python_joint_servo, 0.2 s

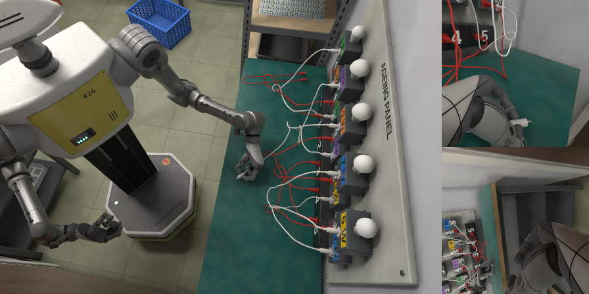R joints -41 12 4 125 97 -64 50, 265 -159 868, 14 94 32, 70 13 -70, 10, tips 17 32 122, 18 70 123, 7 47 80, -11 43 71. L joints -10 18 13 116 63 -74 6, 456 306 821, -5 -67 -74, -100 7 1, 1, tips 17 -37 122, 19 -60 124, 7 -48 68, -11 -46 61. Torso joints 796. Base. Camera 693 -6 1868, -34 29 -90, 69 72 -2
right.servo_j([-0.712, 0.210, 0.067, 2.187, 1.689, -1.124, 0.870])
right.gripper.move(0.010)
right.move_thumb(0.017, 0.032, 0.122)
right.move_index(0.018, 0.070, 0.123)
right.move_middle(0.007, 0.047, 0.080)
right.move_ring(-0.011, 0.043, 0.071)
left.servo_j([-0.173, 0.312, 0.231, 2.019, 1.091, -1.296, 0.101])
left.gripper.move(0.001)
left.move_thumb(0.017, -0.037, 0.122)
left.move_index(0.019, -0.060, 0.124)
left.move_middle(0.007, -0.048, 0.068)
left.move_ring(-0.011, -0.046, 0.061)
torso.move(0.796)
base.move(0.000, 0.000, 0.000)

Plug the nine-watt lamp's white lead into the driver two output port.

right.move_ring(-0.011, 0.044, 0.071)
left.servo_j([-0.206, 0.322, 0.299, 2.102, 1.129, -1.333, 0.237])
left.move_thumb(0.018, -0.042, 0.121)
left.move_index(0.020, -0.055, 0.121)
left.move_ring(-0.011, -0.046, 0.060)
